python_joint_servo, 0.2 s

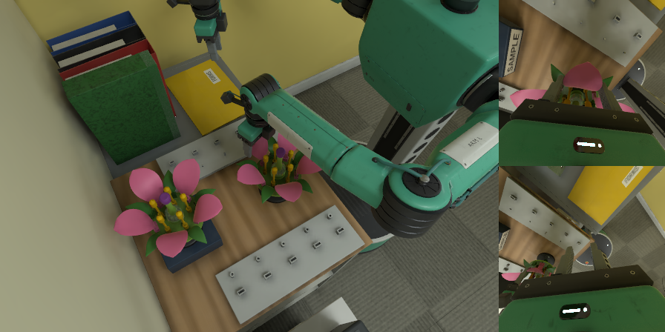R joints 106 63 -91 108 -74 102 86, 517 -341 1087, -8 4 -100, -63 -77 2, 34. L joints 99 10 -99 93 -82 80 -168, 538 -73 972, 1 -3 -100, -94 -34 0, 68. Torso joints 610. Base. Camera 799 349 1716, -24 -43 -87, -87 50 -1
right.servo_j([1.849, 1.095, -1.583, 1.885, -1.291, 1.775, 1.509])
right.gripper.move(0.034)
left.servo_j([1.725, 0.168, -1.723, 1.627, -1.431, 1.400, -2.925])
left.gripper.move(0.068)
torso.move(0.610)
base.move(0.000, 0.000, 0.000)

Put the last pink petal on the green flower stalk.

left.servo_j([1.723, 0.168, -1.725, 1.629, -1.434, 1.399, -2.924])
left.gripper.move(0.078)
